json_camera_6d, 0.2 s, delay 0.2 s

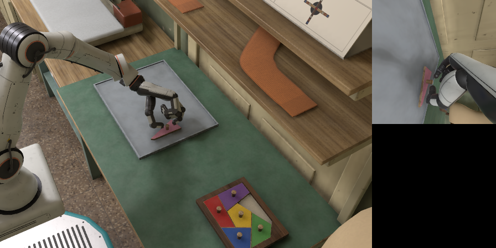R -64 12 1549, 23 97 11, 94 -25 22, 15, tips 24 40 154, 24 93 156, 9 61 105, -14 57 94, -31 55 84. Camera 1980, 0 -68 -73
{"arm": {"position": [-0.064, 0.012, 1.549], "rotation": [-0.240, -0.056, 0.969, 0.944, -0.245, 0.219], "gripper": 0.015, "thumb": [0.024, 0.040, 0.154], "index": [0.024, 0.093, 0.156], "middle": [0.009, 0.061, 0.105], "ring": [-0.014, 0.057, 0.094], "little": [-0.031, 0.055, 0.084]}}

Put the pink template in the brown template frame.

{"arm": {"position": [-0.064, 0.023, 1.561], "rotation": [-0.240, -0.057, 0.969, 0.944, -0.247, 0.219], "gripper": 0.015, "thumb": [0.024, 0.040, 0.154], "index": [0.024, 0.093, 0.156], "middle": [0.009, 0.061, 0.105], "ring": [-0.014, 0.057, 0.094], "little": [-0.030, 0.055, 0.084]}}
